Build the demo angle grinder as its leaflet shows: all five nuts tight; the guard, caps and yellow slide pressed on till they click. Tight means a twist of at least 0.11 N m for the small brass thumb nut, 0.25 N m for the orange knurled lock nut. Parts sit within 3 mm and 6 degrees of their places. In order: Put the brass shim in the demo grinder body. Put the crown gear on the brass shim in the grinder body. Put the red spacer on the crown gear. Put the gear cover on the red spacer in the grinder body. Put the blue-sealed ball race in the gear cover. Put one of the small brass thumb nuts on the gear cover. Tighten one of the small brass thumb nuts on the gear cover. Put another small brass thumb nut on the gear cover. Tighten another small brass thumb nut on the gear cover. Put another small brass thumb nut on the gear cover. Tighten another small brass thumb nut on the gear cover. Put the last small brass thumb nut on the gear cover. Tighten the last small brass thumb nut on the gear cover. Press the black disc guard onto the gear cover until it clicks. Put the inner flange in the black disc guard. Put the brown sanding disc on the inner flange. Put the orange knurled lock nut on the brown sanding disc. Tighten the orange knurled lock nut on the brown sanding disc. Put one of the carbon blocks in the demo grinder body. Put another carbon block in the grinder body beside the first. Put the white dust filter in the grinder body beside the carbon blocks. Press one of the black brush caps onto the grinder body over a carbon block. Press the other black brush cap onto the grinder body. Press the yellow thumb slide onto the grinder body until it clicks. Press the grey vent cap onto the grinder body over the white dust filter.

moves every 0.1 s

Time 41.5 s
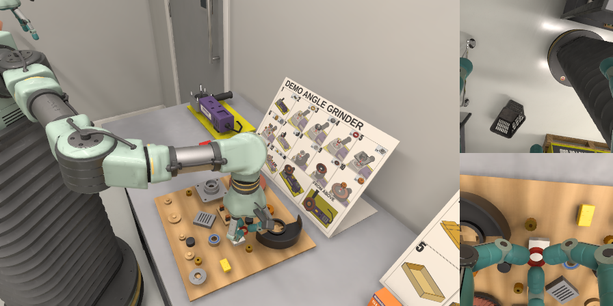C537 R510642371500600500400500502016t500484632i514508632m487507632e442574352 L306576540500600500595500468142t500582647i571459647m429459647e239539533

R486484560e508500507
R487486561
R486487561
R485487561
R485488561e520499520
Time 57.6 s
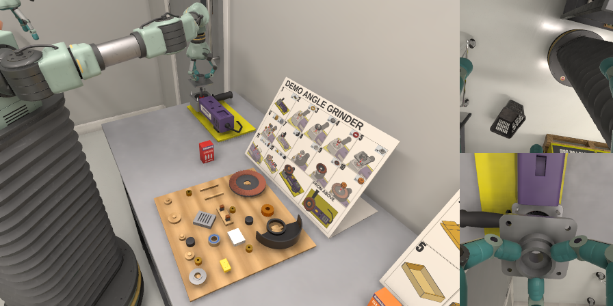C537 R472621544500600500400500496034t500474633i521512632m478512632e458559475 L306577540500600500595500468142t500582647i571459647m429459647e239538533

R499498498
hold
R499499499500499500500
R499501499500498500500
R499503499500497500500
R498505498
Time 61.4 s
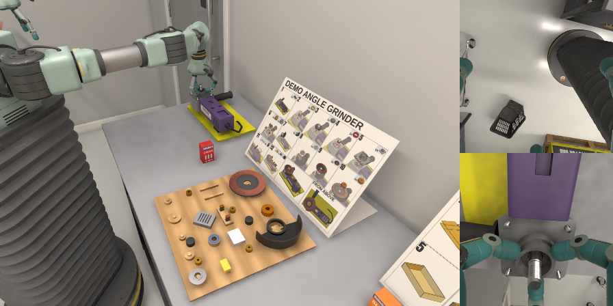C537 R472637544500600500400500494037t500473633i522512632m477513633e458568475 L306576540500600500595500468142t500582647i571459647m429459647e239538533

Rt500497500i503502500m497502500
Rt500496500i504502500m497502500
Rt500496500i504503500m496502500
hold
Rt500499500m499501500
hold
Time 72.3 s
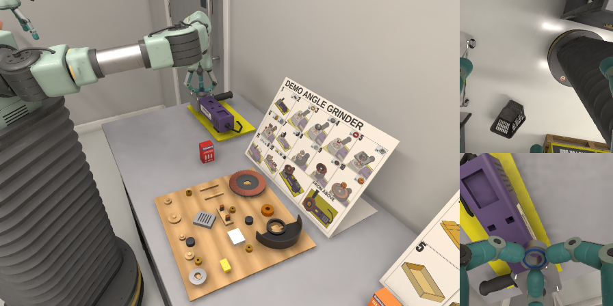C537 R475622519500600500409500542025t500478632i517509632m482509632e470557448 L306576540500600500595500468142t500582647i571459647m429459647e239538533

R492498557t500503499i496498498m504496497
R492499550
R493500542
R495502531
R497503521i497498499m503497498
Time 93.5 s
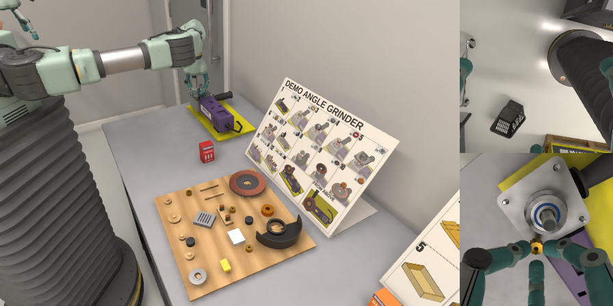C537 R469633533500600500584500446015t500485646i514508646m486508646e465565463 L306576540500600500595500468142t500582647i571459647m429459647e239538533

Rt500504500i497498500m503498500
Rt500504500i496498500m503498500
Rt500503500i496498500m504498500
Rt500501500i500499500m500500501
Rt500505498i494496497m506497497
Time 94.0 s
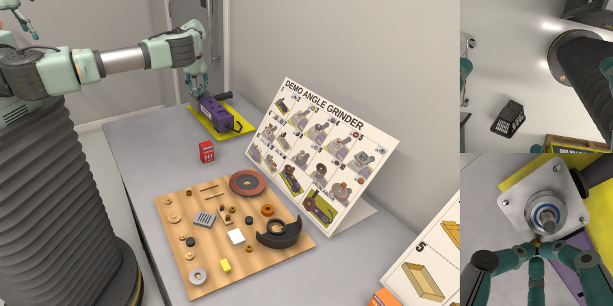C537 R469633534500600500584500446006t500490646i510506646m490506647e465565463 L306577540500600500595500468142t500582647i571459647m429459647e239538533

Rt500501500i498499500m502499500
R499499499t500503499i496498498m505497498
R499505499t500506497i492495496m508495496
R499511499500503500500t500499501i500500501m500500501
R499510499500521500500t500498501
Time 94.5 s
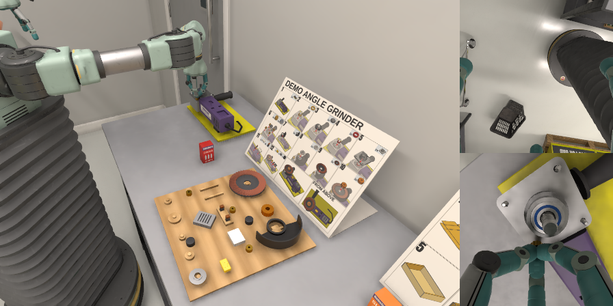C537 R469634534500600501583500444000t500493645i507504645m494504645e465566463 L306576540500600500595500468142t500582647i571459647m429459647e239538533

R500508498499541500500t500497502
R500508498499554501500t500496502
R500508498499558501500t500496502i501501501
R500509498499559500500t500495502m498500501
R500508498499559500500t500496502
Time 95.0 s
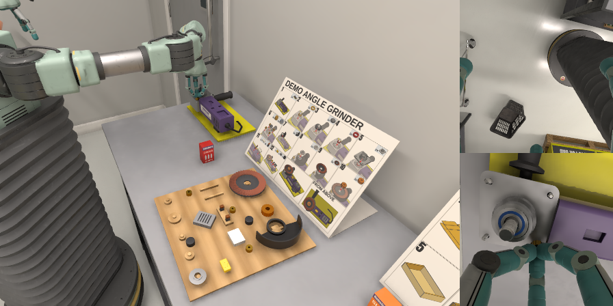C537 R469634534500600501511501401000t500493645i507504645m494504645e465568463 L306577540500600500595500468142t500582647i571459647m429459647e239538533

R499508498499559500500m497501502
R499508498500559500500t500495502
R499508498500559500500m498500501
R499508498499558501500t500495503
R500508498499559501500t500500501i501502502m497501502
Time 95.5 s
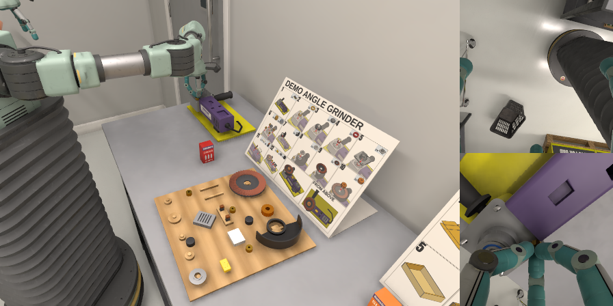C537 R469634533500600501426500433002t500488648i508503645m494503645e465571463 L306576540500600500595500468142t500582647i571459647m429459647e239538533

R500508499499559500500t500504498i499501500m501500500
R500508499500559500500t500507496i495498498m505497498
R500508499500559500500t500506497i496499498m504498498
R500507498500559500500i495499499
R500507498499559500500t500505498i493498498m505497498
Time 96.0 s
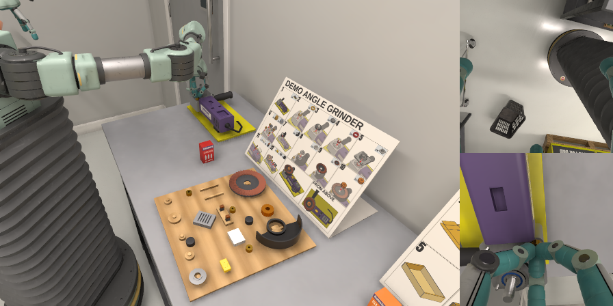C537 R469634534500600501402500521000t500491646i508502645m495503645e465575463 L305577540500600500595500468142t500582647i571459647m429459647e239538533

R500507498499559500500t500506497m505497497
R500507498500559501500
R500507498500559500500t500505498m505497498
R500506498500555500500i495499498m503497498
R500501499499538501500m503498498
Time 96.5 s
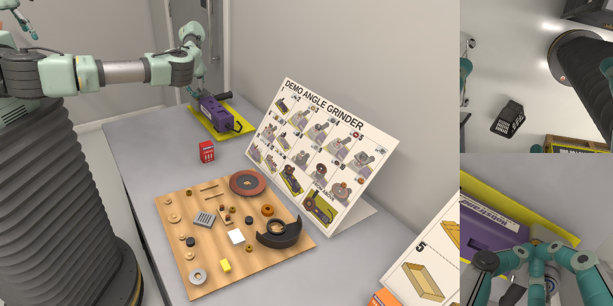C537 R469634534501600501450499587000t500491646i507502645m495503645e464578463 L305576540500600500595500468142t500582647i571459647m429459647e239538533

R500495499499515501500t500504498i496499499m502498499
R500494499499484500500t500503498i497500499m502499499
R499494498500459500500t500502499m502499499
R499496498500445500500t500499500i501502501m497501501
R499497498500441500500
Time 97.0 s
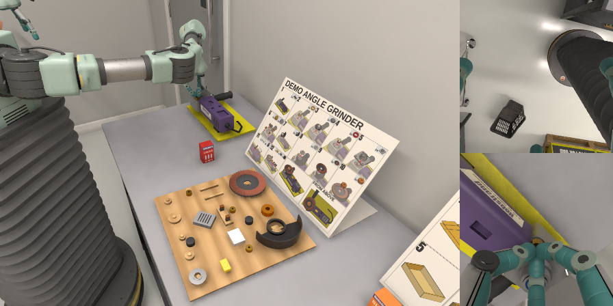C537 R469633533500600500428500570001t500491646i508503646m494504646e465576463 L306576540500600500595500468142t500582647i571459647m429459647e239538533

R499498499500440500500m498501501
R499498499500440500500
R500499499500440500500
R500499499500440500500
R499498499500441500500
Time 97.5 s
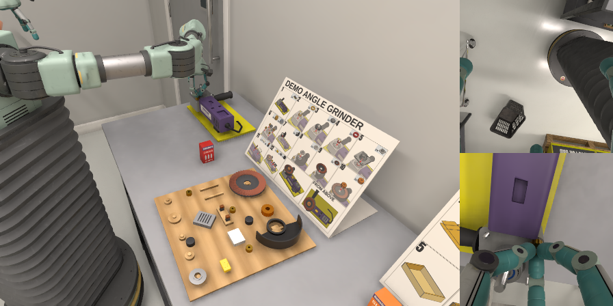C537 R469633534500600500405500470003t500490646i508505646m492505646e465572463 L306576540500600500595500468142t500582647i571459647m429459647e239538533

R499498499500441500500
R499498499500440500500
R499499499500440500500
R499498499500440500500
R499498499500440500500
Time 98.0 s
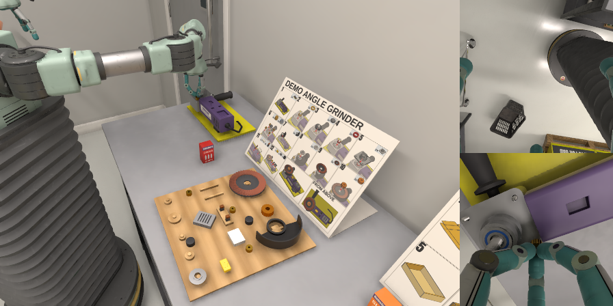C537 R469633534500600500470500404003t500490646i508505646m492505646e465568463 L306576540500600500595500468142t500582647i571459647m429459647e239538533

R499498499500440500500
R499499499500440500500
R499499498500440500500
R499498499500440500500
R499498499500440500500
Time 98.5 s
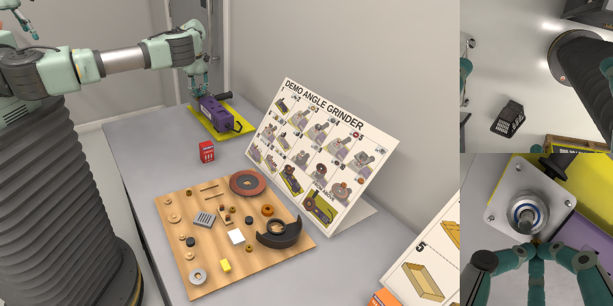C537 R469633534500600500563499422003t500490646i508505646m492505646e465565463 L306576540500600500595500468142t500582647i571459647m429459647e239538533

R499499499500440500500
R499498499500440500500
R499498499500440501500
R499499499500440500500
R499499499500441500500
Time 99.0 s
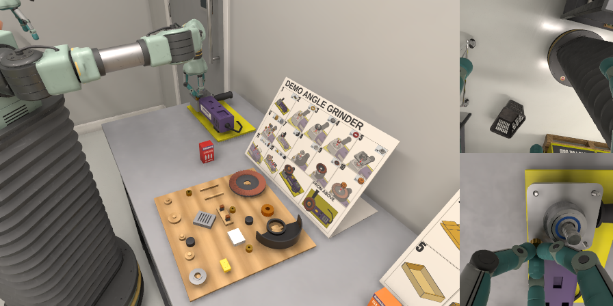C537 R469633534500600500600500508003t500490646i508505646m492505646e465563463 L306576540500600500595500468142t500582647i571459647m429459647e239538533

R499499498500441500500
R499498499500444500500
R499498499500461500500
hold
R499499499
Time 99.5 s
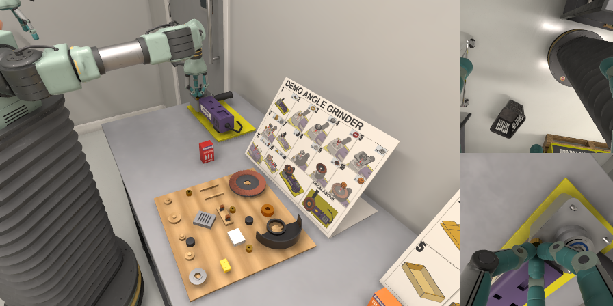C537 R469633534500600500576500565003t500490646i508505646m492505646e464561463 L306577540500600500595500468142t500582647i571459647m429459647e239538533

hold
R499499499500500500500
hold
R499500499
R499505499
R499511499500504500500
R499509499500522500500
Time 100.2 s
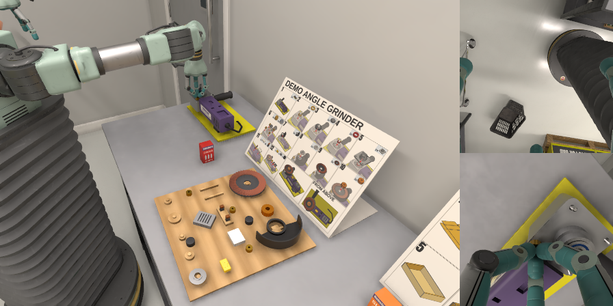C537 R469634534500600501578499562002t500490646i508504646m492504646e464562464 L306576540500600500595500468142t500582647i571459647m429459647e239538533

R499509498499542500500
R499509498499555501500
R499509498499559501500i501501501
R500509499500561501500t500501500i501505502m500499502
R500508499500561501500e500513502
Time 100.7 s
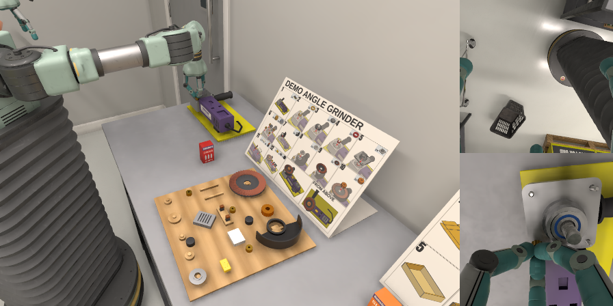C537 R469634533500600501598500479002t500490647i507502645m493506645e464564464 L305576540500600500595500468142t500582647i571459647m429459647e239538533

R500508499500561500500i502506503m499498503e500513502
R500508499500561500500e499514502 Le501501501
R501509499500561500500i502506503m498498503
R501509499500561501500i502506502m497498502
R501509498500560500500i502506502m496498502
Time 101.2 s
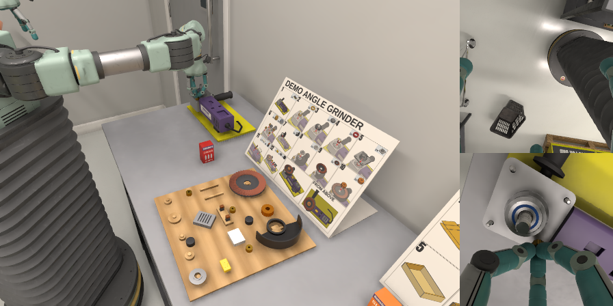C537 R468634534500600501538501407002t500490647i508504646m494506646e465567463 L305576540500600500595500468142t500582647i571459647m429459647e239539533

R501509498500560500500
R501509498499561500500i502506502m495497502
R501509498500561500500
R501509497500561500500m494497502
R501509497500561500500i502507502m493497502
